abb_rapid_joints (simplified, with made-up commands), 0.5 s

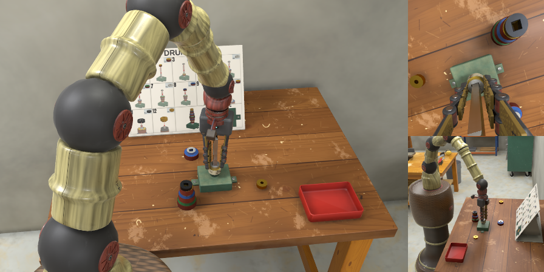R joints 18 24 32 87 0 36 -16, 585 -175 891, -1 0 -100, 3 100 0, 28. Torso joints 256. Camera -368 -258 1783, 76 10 -64, 13 -99 1
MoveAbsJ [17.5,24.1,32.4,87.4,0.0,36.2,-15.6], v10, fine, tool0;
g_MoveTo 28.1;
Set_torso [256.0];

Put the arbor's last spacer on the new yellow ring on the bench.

MoveAbsJ [17.5,23.2,31.9,87.7,0.0,37.2,-15.6], v20, fine, tool0;
g_MoveTo 18.3;
